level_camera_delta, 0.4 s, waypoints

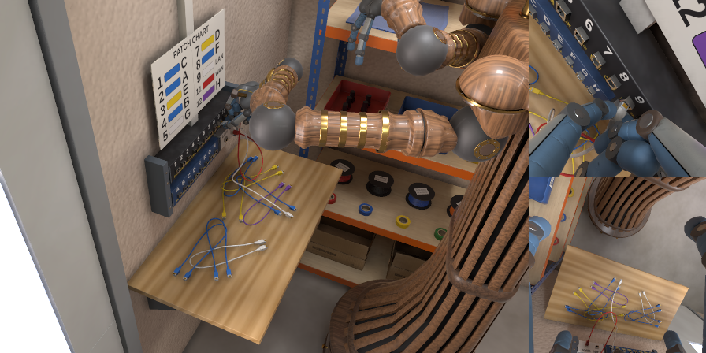R 384 662 1340, 13 97 -21, -71 -5 -70, 195, tips 0 -110 179, 109 0 179, 0 109 179, -109 0 179. L -71 930 1319, -64 76 11, -74 -65 13, 0, tips 0 -21 148, 13 -2 181, 0 24 104, -15 -1 182. Base. Camera 1254, 3 66 75, 100 -5 0

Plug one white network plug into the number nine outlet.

R500500500500500500500t500500500i500500500m500500500r500500500 L500500504500502500500t500495493i487502493m500501508r514498493 B500500500
